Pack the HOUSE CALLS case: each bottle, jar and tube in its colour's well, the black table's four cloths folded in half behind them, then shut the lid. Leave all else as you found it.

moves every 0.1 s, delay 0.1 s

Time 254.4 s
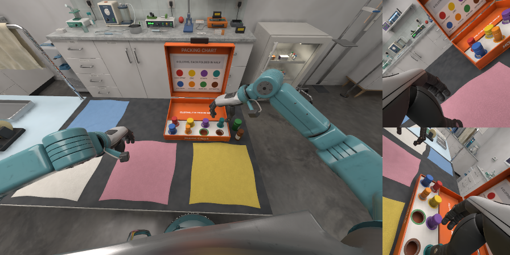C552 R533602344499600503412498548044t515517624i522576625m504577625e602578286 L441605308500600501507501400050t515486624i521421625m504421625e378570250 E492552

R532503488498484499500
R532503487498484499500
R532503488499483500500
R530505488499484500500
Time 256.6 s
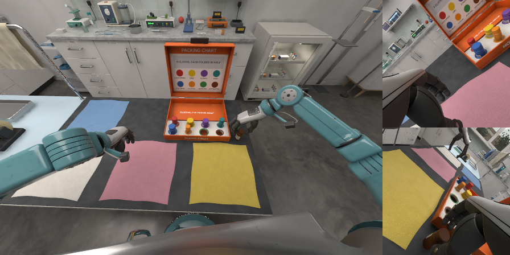C552 R555616335500600500401500511040t515520625i521574625m504575625e614575275 L441605308500600501507501400050t515486624i521421625m504421625e378570250 E492552

Rt500505500i500495500m500495500
Rt500505500i500495500m500495500
Rt500504500i500495500m500495500
Rt500505500i500495500m500495500
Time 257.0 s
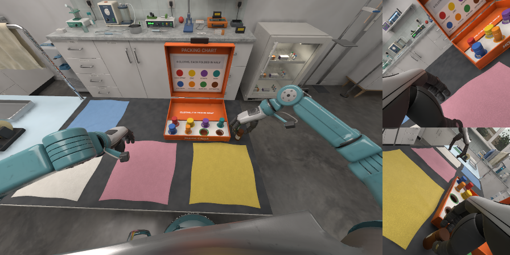C552 R555616335500600500401500511027t515526625i521568625m504568625e614575275 L441605308500600501507501400050t515486624i521421625m504421625e378570250 E492552

Rt500505500i500495500m500495500
Rt500505500i500495500m500495500
Rt500500499i499500500m500495500
Rm500498500
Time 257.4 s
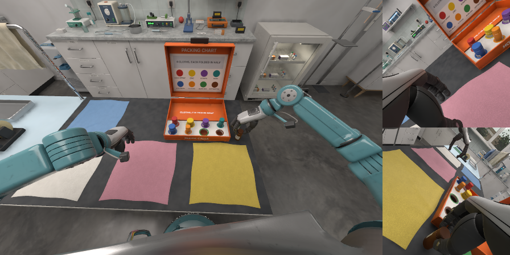C552 R555615335500600500401500511020t515528625i522564626m504562625e614575275 L441605308500600501507501400050t515486624i521421625m504421625e378570250 E492552

Rt501508498i500496499m500500499
Rt501513497i500492498m501499499
hold
Rm500497499
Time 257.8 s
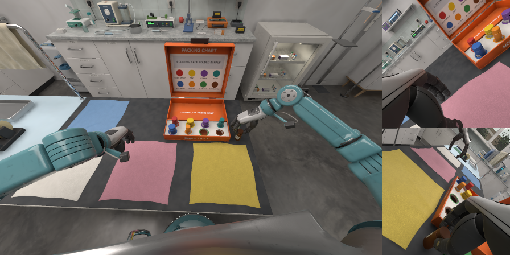C552 R555616335500600500401500511018t515530624i521564626m504563625e614575275 L441605308500600501507501400050t515486624i521421625m504421625e378570250 E492552

hold
Ri499492498
hold
hold
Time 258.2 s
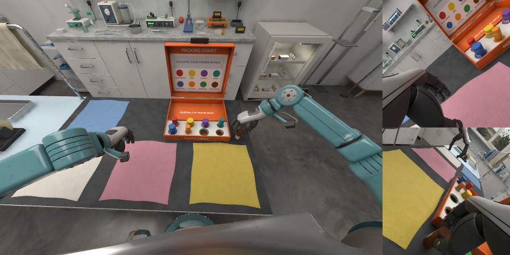C552 R555616335500600500401500511018t515530624i521564626m504562625e614575275 L441605308500600501507501400050t515486624i521421625m504421625e378570250 E492552

R500497500t501511497
R500491500t501512497i500491497m501497498
R500483500
R499475500
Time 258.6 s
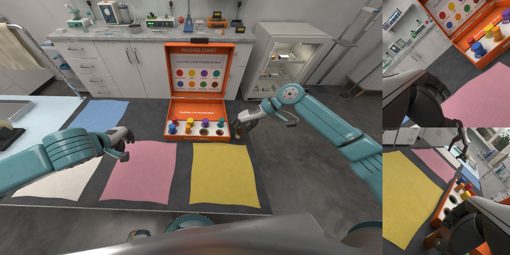C552 R555613335500600500401500511018t515530624i521563626m504562625e614574275 L441605308500600501507501400050t515486624i521421625m504421625e378570250 E492552

R497467500t501513497
R492465501500499499500
R479476503
R465489505i499491497m500496499
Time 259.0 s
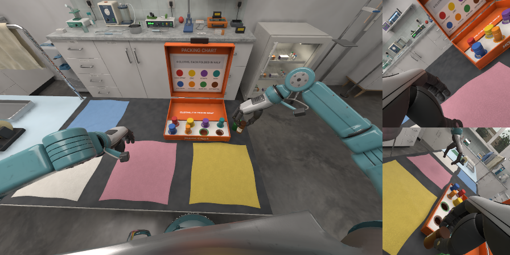C552 R552600335501600500401500510018t515530624i522563625m505562624e614571278 L441605308499600501507501400050t515486624i521421625m504421625e378570250 E492552

R457498506t502514496
R457501506
R469507504i499490497
R482512503501500501500
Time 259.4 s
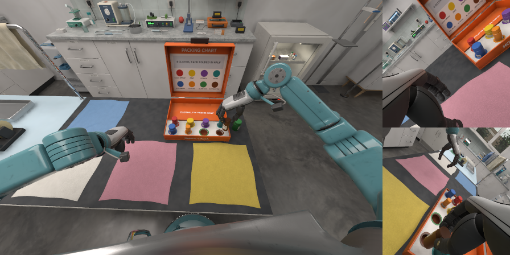C552 R536599338501600500400501510018t515530624i521563625m504562625e604574287 L441605308499600501508501400050t515486624i521421625m504421625e378570250 E492552

R492513501
R498510500
R500506500
hold
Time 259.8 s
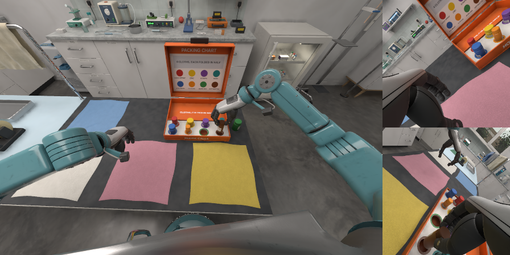C552 R532604338500600500400500510018t515530624i521563625m504562625e601576288 L441605308500600501507501400050t515486624i521421625m504421625e378570250 E492552

hold
hold
R501501500
R502502500500500501500
R503503500500500502500
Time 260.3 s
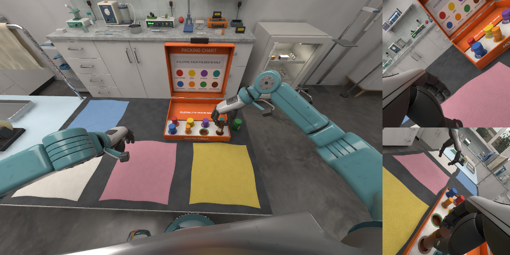C552 R533605338500600500400500510018t515530624i521563625m504562625e601576287 L441605308500600501507501400050t515486624i521421625m504421625e378570250 E492552

R503503501499500502500
R502504501
R500505500500500501500
R500506499
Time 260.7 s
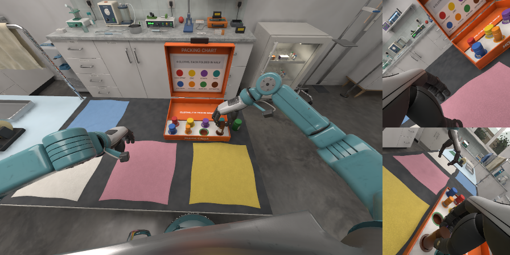C552 R533606338498600499401498510018t515530624i521563625m504562625e602577286 L441605308500600501507501400050t515486624i521421625m504421625e378570250 E492552

R500505500
R500505500
R500506500
R500506500
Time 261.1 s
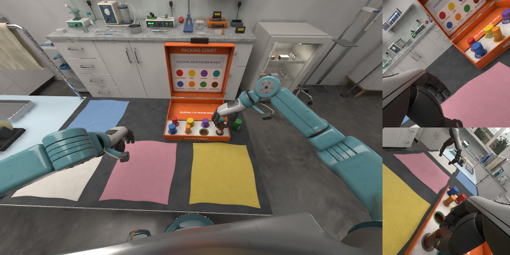C552 R533609338497600500401497510018t515530624i521563625m504562625e602578285 L441605308500600501507501400050t515486624i521421625m504421625e378570250 E492552

R500506500
R500506500
R500506500
R500505500
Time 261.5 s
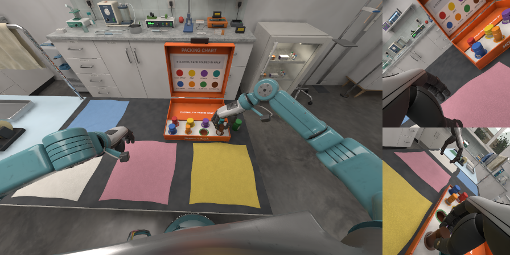C552 R533611338497600500401497510018t515530624i521563625m504562625e602579285 L441605308500600501507501400050t515486624i521421625m504421625e378570250 E492552

R500505500
R500506500
R500506500
R500504500
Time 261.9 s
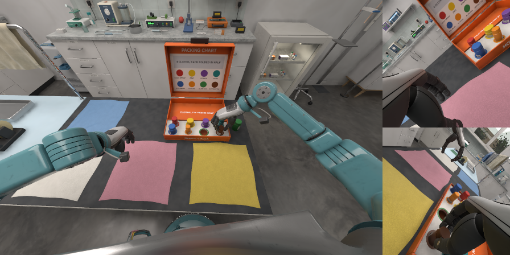C552 R534614338497600500401497510018t515530624i521563625m504562625e602580284 L441605308500600501507501400050t515486624i521421625m504421625e378570250 E492552

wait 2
Rt501507499i500495499m500498500
Rt500499500i500499500m500499500
Ri500501500m500501500
R500502500t500499500i500502500m500502500
Rt500499500i500502500m500503500
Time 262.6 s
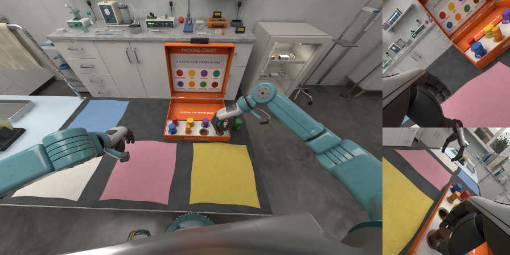C552 R533614338497600500401497510020t515528625i521565626m504563625e602580284 L441605308500600501507501400050t515486624i521421625m504421625e378570250 E492552

Rt500497500i500503500m500503500
Rt500491500i500509500m500509500
Rt500492500i500507500
Rt500495500
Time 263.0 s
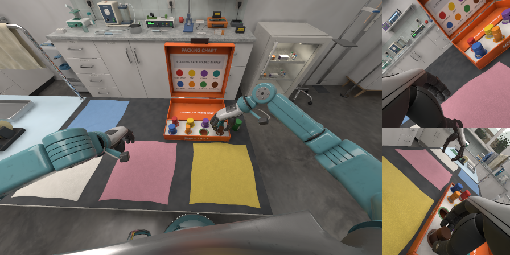C552 R533614338497600500401497510033t515523625i521571626m504570625e602580284 L441605308500600501507501400050t515486624i521421625m504421625e378570250 E492552

hold
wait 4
R500496500t500496500i500504500m500504500
R500491500t500493500i500508500m500508500
R500482500
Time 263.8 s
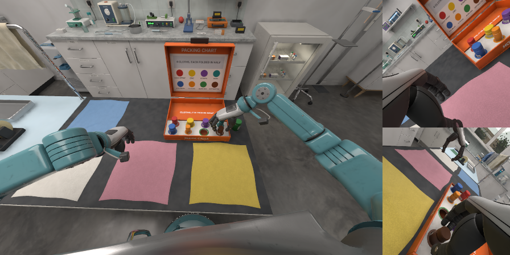C552 R533614338497600500401497510040t515519625i521574626m504574625e602580284 L441605308500600501507501400050t515486624i521421625m504421625e378570250 E492552

R500475500
R503474502500504500500
R506478503499508500500
R510488505499512499500
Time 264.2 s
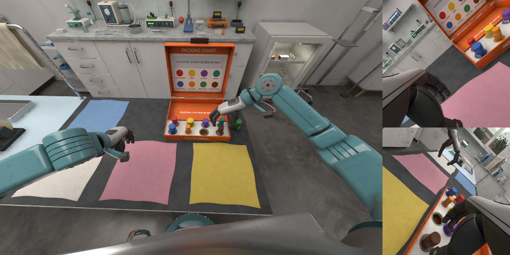C552 R534605339497600500401497512053t515513625i521581626m504581625e603577286 L441605308500600501507501400050t515486624i521421625m504421625e378570250 E492552

R512497507500515499500
R513501508500517500500
R514502508500517500500
R514501508500517500500
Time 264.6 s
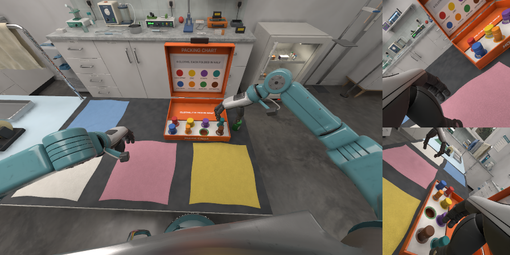C552 R539602341498600500405498532053t515513625i521581626m504581625e606575284 L441605308500600501507501400050t515486624i521421625m504421625e378570250 E492552

R514502508500517499500
R513502507500517499500
R513502507500517499500
R513501508500517500500
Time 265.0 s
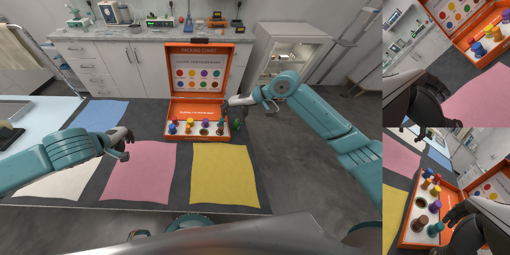C552 R544603345499600500416499555053t515513625i521581626m504581625e610575280 L441605308500600501507501400050t515486624i521421625m504421625e378570250 E492552

R513501508500517500500
R514502508500516499500
R514502508500516499500
R513502508500517499500
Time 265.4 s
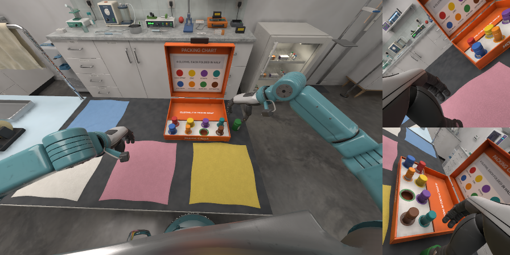C552 R550603348499600500432499574053t515513625i521581626m504581625e612574278 L441605308500600501507501400050t515486624i521421625m504421625e378570250 E492552

R512504507500516500500
R508511505500511500500
R504517502500505499500
R501516500500502499500
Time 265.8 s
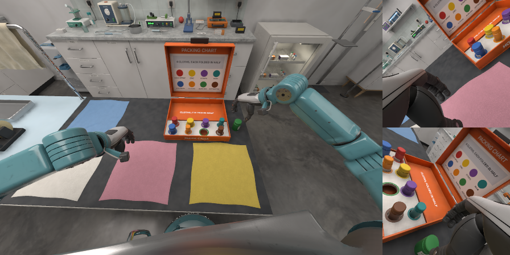C552 R555606351499600500450500586053t515513625i521581626m504581625e612575276 L441605308500600501507501400050t515486624i521421625m504421625e378570250 E492552

R500511500
R500506500
hold
hold
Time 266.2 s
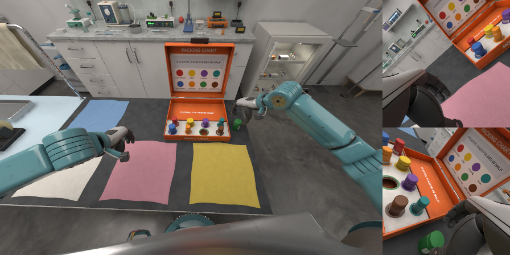C552 R555611351500600500451500587053t515513625i521581626m504581625e612577275 L441605308500600501507501400050t515486624i521421625m504421625e378570250 E492552

hold
R500506500t501501500i500498500m500499500
R501512500
R501515500
R500514500m500499500
